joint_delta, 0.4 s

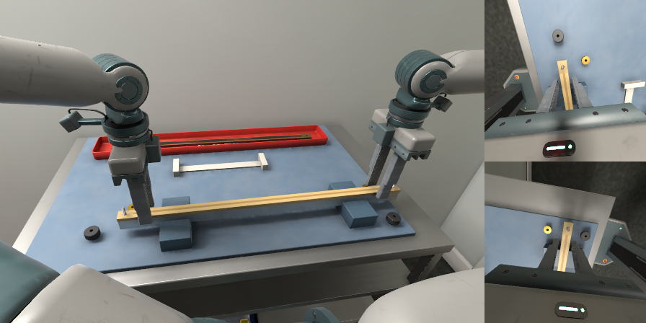R joints 109 37 -99 121 104 -85 -13, 496 -141 72, 0 0 -100, -100 -9 0, 34. L joints -32 121 32 128 109 -71 -33, 448 365 73, 0 0 -100, 100 9 0, 34. Torso joints 568. Base. Camera 35 223 479, 81 -9 -58, -8 -100 3

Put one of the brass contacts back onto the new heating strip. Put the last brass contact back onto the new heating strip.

R516499504427523474431510 L502504508404535462409510 T499 B500500500
